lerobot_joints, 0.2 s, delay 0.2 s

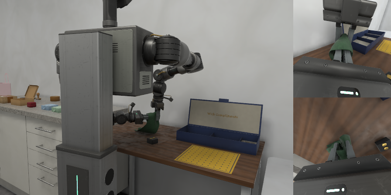R joints 86 9 -108 89 -64 -10 40, 537 -43 114, 14 10 -99, -77 -62 -17, 23. L joints 2 5 -19 95 -32 -3 173, 516 -17 123, 63 -78 -1, -75 -61 -25, 6. Torso joints 800. Base. Camera -773 -544 420, 91 40 -12, 41 -91 2
{"right_j1.pos": 86.2, "right_j2.pos": 8.7, "right_j3.pos": -107.6, "right_j4.pos": 88.9, "right_j5.pos": -64.4, "right_j6.pos": -10.0, "right_j7.pos": 40.5, "right_grip.pos": 21, "left_j1.pos": 2.4, "left_j2.pos": 4.6, "left_j3.pos": -19.0, "left_j4.pos": 95.3, "left_j5.pos": -32.1, "left_j6.pos": -3.1, "left_j7.pos": 172.8, "left_grip.pos": 6, "t1.pos": 799.9, "forward.pos": 0.0, "left.pos": 0.0, "turn_left.pos": 0.0}

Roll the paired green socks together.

{"right_j1.pos": 86.3, "right_j2.pos": 8.7, "right_j3.pos": -107.6, "right_j4.pos": 89.0, "right_j5.pos": -64.5, "right_j6.pos": -10.0, "right_j7.pos": 40.5, "right_grip.pos": 22, "left_j1.pos": 2.4, "left_j2.pos": 4.6, "left_j3.pos": -18.9, "left_j4.pos": 95.3, "left_j5.pos": -32.1, "left_j6.pos": -3.0, "left_j7.pos": 172.9, "left_grip.pos": 9, "t1.pos": 799.9, "forward.pos": 0.0, "left.pos": 0.0, "turn_left.pos": 0.0}
